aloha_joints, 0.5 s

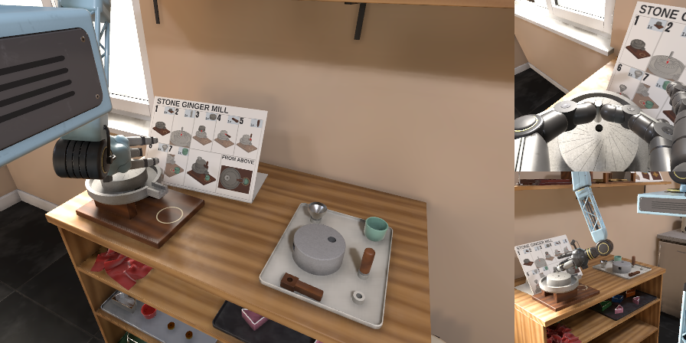R joints -18 79 6 125 -4 -88 82, 609 262 186, 82 39 -42, 43 -90 0, 4, tips 0 -17 158, 30 97 176, 0 10 160, -30 95 176. Torso joints 907. Camera -44 -301 596, 83 20 -51, 24 -97 2
[-0.309, 1.376, 0.107, 2.174, -0.064, -1.530, 1.429, 0.03, 0.000, -0.017, 0.158, 0.030, 0.097, 0.176, 0.000, 0.010, 0.160, -0.030, 0.095, 0.176, 0.907]

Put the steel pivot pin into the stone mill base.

[-0.306, 1.389, 0.103, 2.167, -0.068, -1.528, 1.428, 0.00, 0.000, -0.012, 0.156, 0.030, 0.097, 0.176, 0.000, 0.003, 0.156, -0.030, 0.095, 0.176, 0.907]
